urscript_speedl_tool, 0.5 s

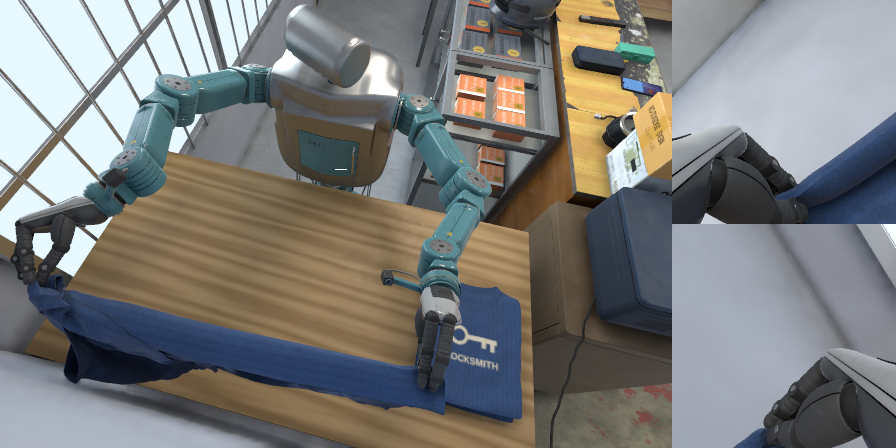R -431 511 186, -2 18 -98, -99 -17 -1, 0, tips 11 39 125, 21 46 124, 1 51 125. L 145 511 50, -23 18 -96, 4 98 17, 2, tips 17 -35 125, 22 -52 126, 7 -51 126. Base. Camera 1045, 4 87 49, 100 -4 0

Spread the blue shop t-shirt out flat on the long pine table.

speedl(in_tool([-0.029, -0.011, -0.020, 0.03, -0.10, 0.03]), a=5) # right
rq_move(255) # right
set_thumb([0.000, 0.000, 0.000]) # right
set_index([0.000, 0.000, 0.000]) # right
set_middle([0.000, 0.000, 0.000]) # right
speedl(in_tool([0.002, 0.029, -0.018, -0.12, 0.00, 0.00]), a=5) # left
rq_move(255) # left
set_thumb([0.000, 0.000, 0.000]) # left
set_index([0.000, 0.000, 0.000]) # left
set_middle([0.000, 0.000, 0.000]) # left
set_base([0.000, 0.000, 0.000])
